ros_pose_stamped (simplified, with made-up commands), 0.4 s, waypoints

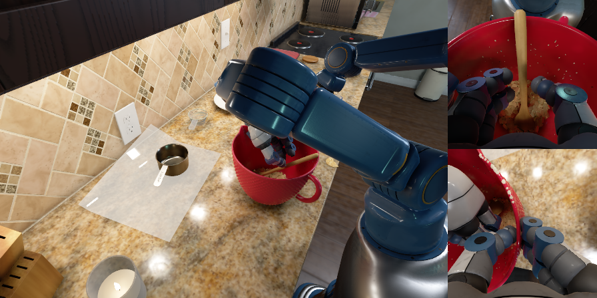R 166 431 1059, -26 35 -90, 96 -3 -29, 0, tips 0 -16 116, 16 4 118, -15 7 119. L 69 418 1041, -6 -73 -68, -99 -4 13, 22, tips 0 23 116, 15 -21 117, -15 -21 118. Camera -435 306 1491, 65 37 -66, 50 -86 1
right_pose: {position: {x: 0.1657, y: 0.4314, z: 1.0586}, orientation: {x: -0.717, y: -0.660, z: -0.024, w: 0.223}}
right_gripper: {position: 0.0000}
right_thumb: {thumb_x: 0.0000, thumb_y: -0.0164, thumb_z: 0.1156}
right_index: {index_x: 0.0157, index_y: 0.0044, index_z: 0.1179}
right_middle: {middle_x: -0.0153, middle_y: 0.0067, middle_z: 0.1189}
left_pose: {position: {x: 0.0686, y: 0.4185, z: 1.0411}, orientation: {x: 0.680, y: -0.613, z: 0.246, w: 0.319}}
left_gripper: {position: 0.0217}
left_thumb: {thumb_x: 0.0000, thumb_y: 0.0229, thumb_z: 0.1159}
left_index: {index_x: 0.0152, index_y: -0.0212, index_z: 0.1175}
left_middle: {middle_x: -0.0150, middle_y: -0.0215, middle_z: 0.1177}

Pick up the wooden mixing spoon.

right_pose: {position: {x: 0.1654, y: 0.4314, z: 1.0588}, orientation: {x: -0.715, y: -0.663, z: -0.022, w: 0.223}}
right_thumb: {thumb_x: 0.0000, thumb_y: -0.0093, thumb_z: 0.1111}
right_index: {index_x: 0.0150, index_y: 0.0005, index_z: 0.1159}
right_middle: {middle_x: -0.0152, middle_y: -0.0020, middle_z: 0.1139}
left_pose: {position: {x: 0.0637, y: 0.4027, z: 1.0273}, orientation: {x: 0.666, y: -0.627, z: 0.240, w: 0.324}}
left_gripper: {position: 0.0224}
left_thumb: {thumb_x: 0.0000, thumb_y: 0.0235, thumb_z: 0.1158}
left_index: {index_x: 0.0155, index_y: -0.0220, index_z: 0.1177}
left_middle: {middle_x: -0.0150, middle_y: -0.0216, middle_z: 0.1177}
